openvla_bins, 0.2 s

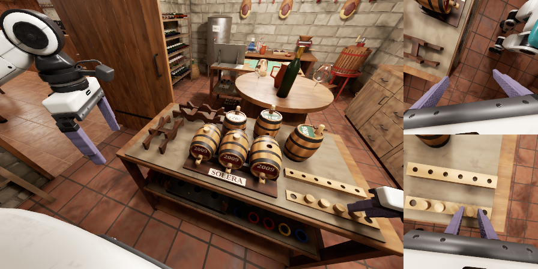R 538 256 454, 9 56 83, 94 23 -26, 38. L -280 21 401, 0 74 67, 18 66 -73, 128. Base. Head 20 42. Camera 556, 0 -74 -67

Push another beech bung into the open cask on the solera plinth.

128 135 134 128 128 128 77 128 128 128 128 128 128 255 128 128 128 128 128
